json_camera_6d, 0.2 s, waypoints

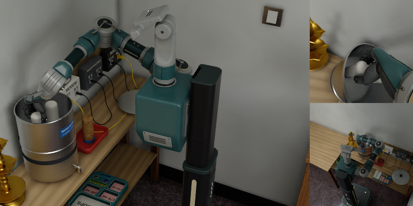R -453 58 1769, -1 82 57, -83 -32 45, 55, tips 15 12 124, 21 81 126, 4 81 125, -12 82 122, -28 84 109. Base. Camera 1331, 1 -83 -56
{"arm": {"position": [-0.453, 0.058, 1.769], "rotation": [-0.551, 0.469, -0.690, -0.834, -0.316, 0.452], "gripper": 0.055, "thumb": [0.015, 0.012, 0.124], "index": [0.021, 0.081, 0.126], "middle": [0.004, 0.081, 0.125], "ring": [-0.012, 0.082, 0.122], "little": [-0.028, 0.084, 0.109]}, "base": [0.000, 0.000, 0.000]}

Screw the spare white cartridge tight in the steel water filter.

{"arm": {"position": [-0.453, 0.057, 1.769], "rotation": [-0.117, 0.556, -0.823, -0.993, -0.075, 0.090], "gripper": 0.055, "thumb": [0.014, 0.011, 0.124], "index": [0.021, 0.080, 0.125], "middle": [0.004, 0.081, 0.125], "ring": [-0.012, 0.082, 0.122], "little": [-0.028, 0.083, 0.109]}, "base": [0.000, 0.000, 0.000]}
